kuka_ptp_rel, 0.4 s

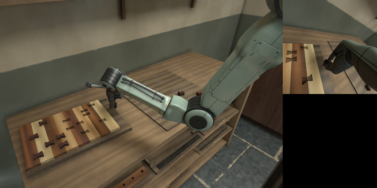R joints -23 16 94 -38 -92 73, 640 106 97, 14 3 -99, 57 -82 5, 1, tips 20 41 148, 21 69 150, 8 53 78, -13 51 70. Torso joints 701. Base. Camera 38 557 649, 56 -61 -56, -74 -67 0

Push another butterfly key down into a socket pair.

PTP_REL {A1 -3.44, A2 9.00, A3 -13.78, A4 5.01, A5 11.62, A6 -8.53}
GRIP(0.5)
